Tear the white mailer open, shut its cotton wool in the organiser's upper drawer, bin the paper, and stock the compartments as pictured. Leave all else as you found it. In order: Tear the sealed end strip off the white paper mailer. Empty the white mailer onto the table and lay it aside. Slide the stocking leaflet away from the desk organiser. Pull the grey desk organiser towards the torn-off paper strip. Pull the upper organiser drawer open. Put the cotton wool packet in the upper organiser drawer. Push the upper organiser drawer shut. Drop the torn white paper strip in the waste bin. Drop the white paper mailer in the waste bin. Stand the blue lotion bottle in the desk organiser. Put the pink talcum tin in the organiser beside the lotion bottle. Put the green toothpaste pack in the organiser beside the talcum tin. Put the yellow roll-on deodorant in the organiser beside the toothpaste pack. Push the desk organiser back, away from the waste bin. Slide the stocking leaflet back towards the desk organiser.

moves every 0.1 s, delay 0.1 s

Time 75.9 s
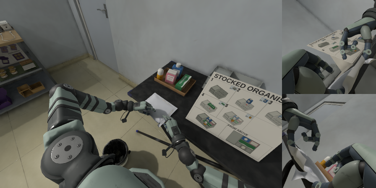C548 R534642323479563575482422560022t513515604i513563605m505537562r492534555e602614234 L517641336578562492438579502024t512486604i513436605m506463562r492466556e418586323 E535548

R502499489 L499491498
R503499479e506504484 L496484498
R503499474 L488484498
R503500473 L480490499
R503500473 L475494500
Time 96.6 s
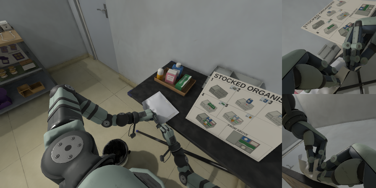C548 R528649319455521587490402519000t512533606i522540605m507543608r492536547e588631230 L521645327561577519427564477000t512466606i522459605m503459606r492464547e418586323 E535548

R504492497493504515500m496488493
R504492497493504515500t501521492
R505492498493504515500
R505492498493504515500
R505492497492504515500
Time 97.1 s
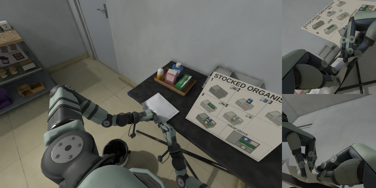C548 R530645318455521587517407531000t513533606i522540605m508543608r492536547e587634227 L522645327561577519427564477000t513466606i522459605m503459607r492464547e418586323 E535548

R506491497492504515500
R507491498493504515500
R508490499493504515500
R508488499493504515500
R508488500493505515500e498504493
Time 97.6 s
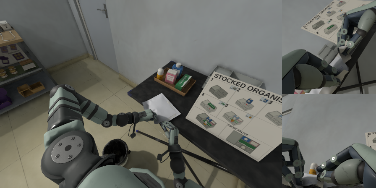C548 R533641318456521587545421542000t513533606i522540605m508543608r492536547e587635223 L522645327561577519427564477000t513466606i522459605m503459607r492464547e418586323 E535548

R509489500493505515500
R510489500493505515500
R509489500493505515500
R508489500493505514500
R506492499496503509500
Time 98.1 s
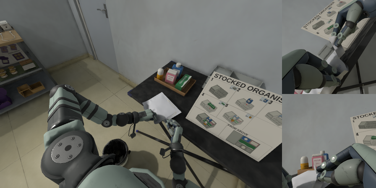C548 R537635319458521588569444546000t513533606i522540605m507542607r492536547e586636221 L522644327561577519427564477000t513465606i522459605m503459607r492464547e418586323 E535548

hold
hold
hold
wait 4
R503491503499502504500
R506484507497503508500
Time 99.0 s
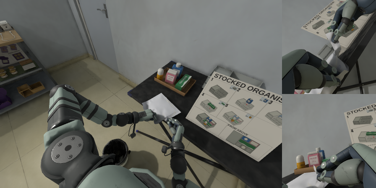C548 R539633319458521588574451546000t513533606i522540605m507542607r492536547e586637221 L522645327561577519427564477000t513465606i522459605m503459607r492464547e418586323 E535548

R507481508496504509500
R507481508496504509500
R508481508496504509500
R509480508497504509500
R507481508497504509500e493500511
